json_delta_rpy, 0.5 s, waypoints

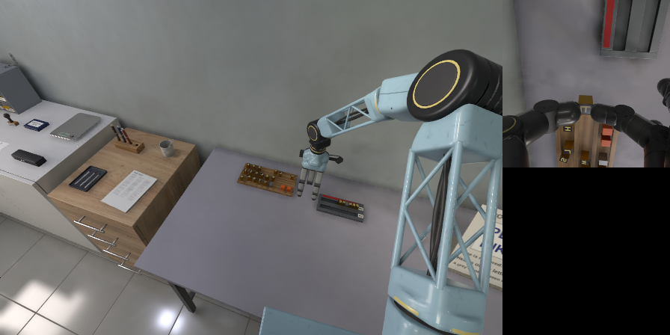R 768 148 841, 8 -3 -100, -99 7 -8, 10, tips 0 -19 158, 30 95 176, 0 15 160, -30 95 176. Camera 18 224 1645, 67 17 -72, 25 -97 0

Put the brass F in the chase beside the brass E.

{"arm": {"position": {"x": -45.2, "y": -100.7, "z": -13.8}, "rotation": {"roll": -1.4, "pitch": -3.3, "yaw": -0.1}, "grip": 0.00, "thumb": {"thumb_x": 0.0, "thumb_y": 4.4, "thumb_z": -2.5}, "index": {"index_x": 0.0, "index_y": -0.2, "index_z": 0.1}, "middle": {"middle_x": 0.0, "middle_y": -7.0, "middle_z": -3.3}, "ring": {"ring_x": 0.0, "ring_y": 0.1, "ring_z": -0.3}}}
